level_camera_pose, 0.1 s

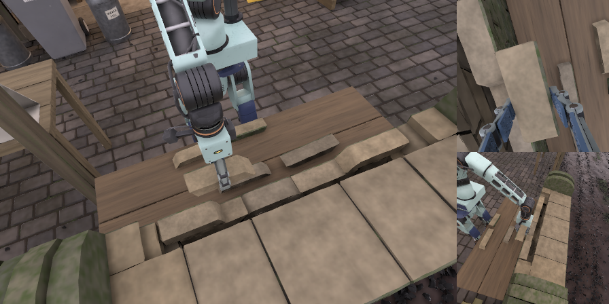R -79 580 349, 0 100 0, -36 0 93, 59. Base. Camera 919, -8 81 58, 100 10 0
R480645337500600500464500593059 B500500500

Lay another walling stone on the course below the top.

R490643331501600499464501593045
